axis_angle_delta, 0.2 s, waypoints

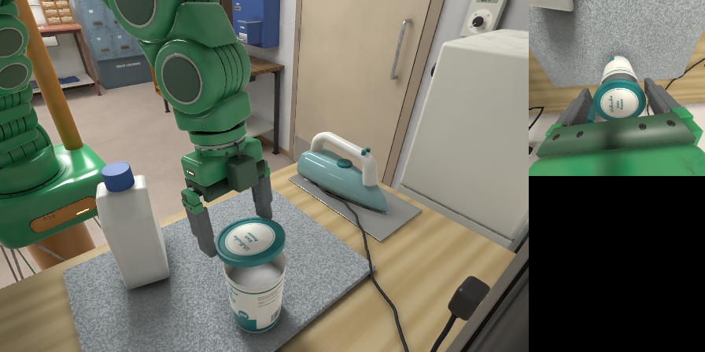R 724 196 170, 17 0 -98, 0 100 0, 93. Camera 977 9 467, -60 57 -56, 69 72 0

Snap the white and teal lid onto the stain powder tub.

position: 0.0 0.2 -1.7; rotation: 0.53 0.76 -0.37 0.1; gripper: 8.7
